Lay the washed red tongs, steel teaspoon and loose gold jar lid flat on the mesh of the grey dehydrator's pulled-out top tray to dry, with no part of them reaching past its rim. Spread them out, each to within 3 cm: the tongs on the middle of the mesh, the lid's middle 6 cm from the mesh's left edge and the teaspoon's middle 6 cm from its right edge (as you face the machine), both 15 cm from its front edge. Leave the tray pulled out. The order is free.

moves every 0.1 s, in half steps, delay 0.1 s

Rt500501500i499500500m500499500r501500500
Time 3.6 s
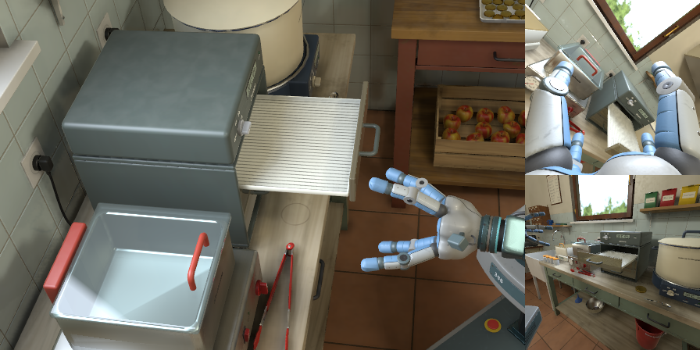C546 R531739447406507534533488594160t500407658i593500658m500593658r407500658e642713456

Rt500506500i499500499m500499499r501500499
Rt500508501i497500500m500497500r515500505
Rt500510502i496500501m500496501r515500505
Rt500512501i493500501m500493501r515500504
R500500500t500511500i493500501m500493501r516500503
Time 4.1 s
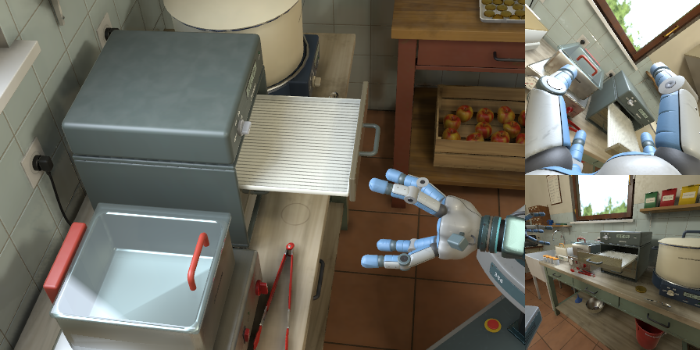C546 R531739447406507534533488594157t500415659i591500658m500591658r417500661e642713456

Rt500510500i494500501m500494501r516500503
Rt500511499i494500501m500494501r516500502
Rt500511499i493500501m500493501r516500501
Rt500509499r516500501
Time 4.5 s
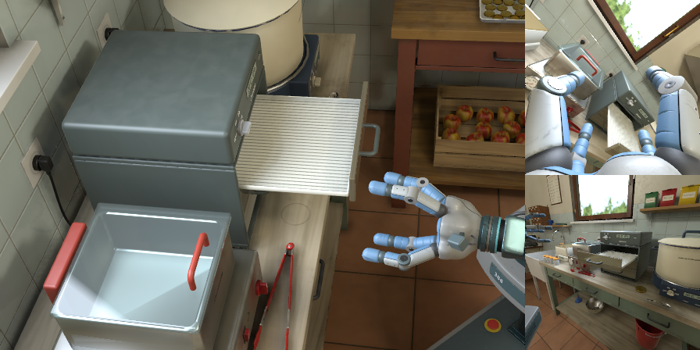C546 R531739447406507534533488594132t500431659i582500659m500582659r437500664e642713456

Rt500505499i495500500m500495500r516500500
Ri495500500m500495500r516500499
Ri495500500m500495500r516500499
Ri495500500m500495500r515500498
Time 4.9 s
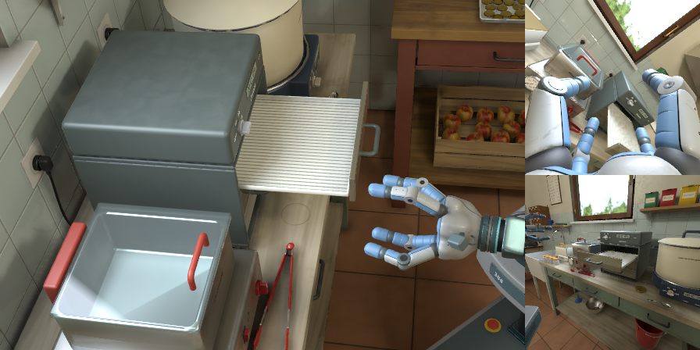C546 R531739447406507534533488594118t500438658i575500659m500575659r455500664e642713456

R495502512499502498500i495500500m500495500r515500497
R486508530500504496500i495500499m500495499r515500496
R477512552498506492500i496500499m500496499r515500496
R469516567496508488500i496500499m500496499r515500495
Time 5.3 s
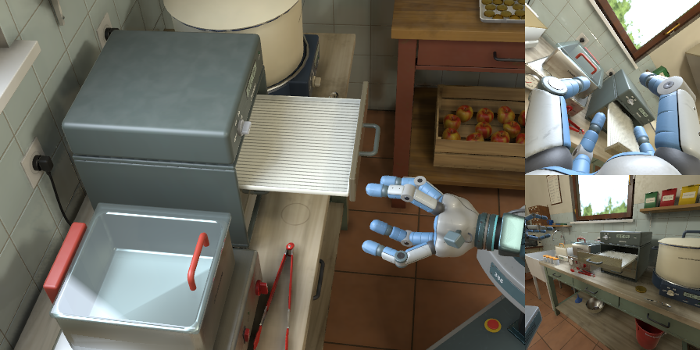C546 R529741451407509536534488593112t500438657i570500659m500569659r473500661e643714456

R466518580495512487500i495500499m500495499r514500494
R462522589497514486500i495500499m500495499r514500494
R462520593495512485500i495500499m500496499r514500493
R460518594495512485500r513500492
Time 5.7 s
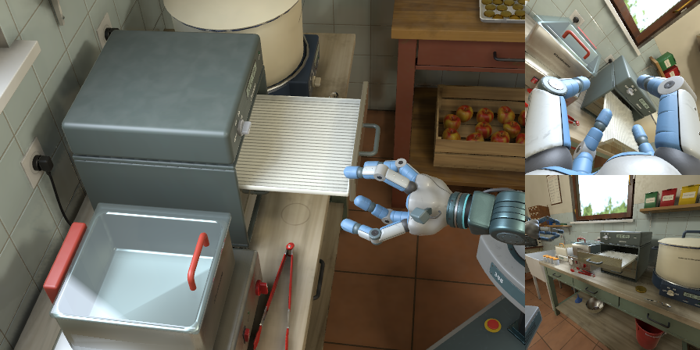C546 R521745469412519544542486590107t500438657i564500658m500564658r490500655e642715454

R463514595495512485500r513500492
R463514595493512486500m500499500r512500491
R464510598493510486500r512500491
R465508600494510487500r511500490
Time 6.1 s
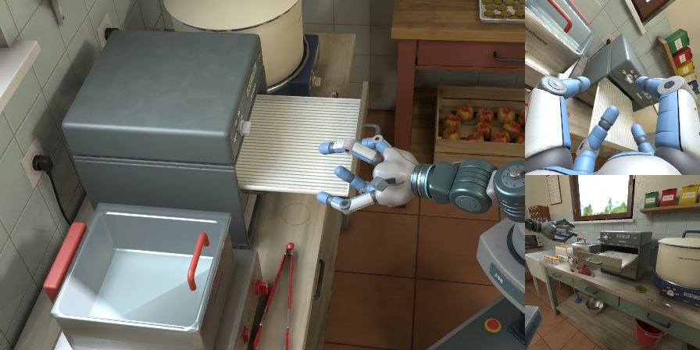C546 R513749490419531550548486587105t500438657i562500657m500562657r505500645e633716448

R469506598494508487500r511500490
R472506599494508487500r510500489
R475506602494506487500r509500490
R481508604494504487500r506500492
